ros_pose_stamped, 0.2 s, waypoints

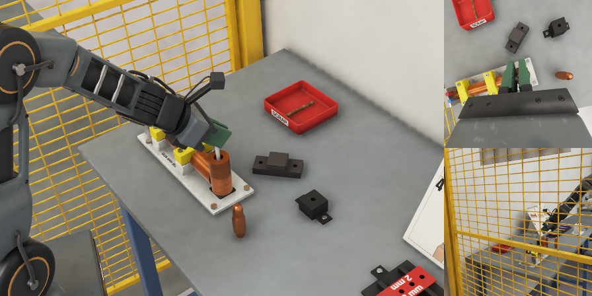R 454 247 152, 70 10 -71, 14 -99 0, 7. Base. Camera 258 -703 956, 15 74 -65, 95 -28 -9
pose: {position: {x: 0.4540, y: 0.2472, z: 0.1521}, orientation: {x: -0.921, y: -0.068, z: -0.382, w: 0.026}}
gripper: {position: 0.0070}
base: {forward: 0.0000, left: 0.0000, turn_left: 0.000}

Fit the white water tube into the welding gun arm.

pose: {position: {x: 0.4541, y: 0.2468, z: 0.1478}, orientation: {x: -0.921, y: -0.068, z: -0.382, w: 0.026}}
gripper: {position: 0.0000}
